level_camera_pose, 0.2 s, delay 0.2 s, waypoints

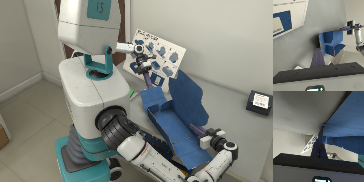R 297 900 873, -40 30 86, -91 0 -42, 3. L 93 881 1144, 29 70 -65, 29 -71 -64, 0. Base. Camera 951, 0 61 79, 100 -1 0
R574725468460530586409500458003 L523720536529570435529429436000 B500500500

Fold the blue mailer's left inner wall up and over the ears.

R574726468460531586409500458004 L526712529524580445534440427000
